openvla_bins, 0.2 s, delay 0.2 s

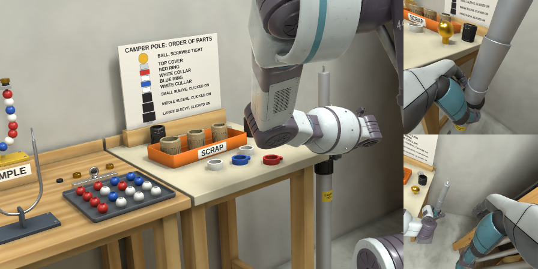R 638 -276 1476, 7 96 28, -18 -27 95, 119, tips 21 -14 152, 30 130 154, 6 130 155. L 437 80 1804, 16 47 87, 99 -3 -16, 38, tips 22 -18 153, 21 -98 155, 9 -56 78. Camera 1367, -7 -96 -29

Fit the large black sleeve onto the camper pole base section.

128 128 128 128 128 128 255 128 128 128 128 128 128 128 128 128 128 140 131 128 128 128 50 128 128 128 128 128 128 128 128 128
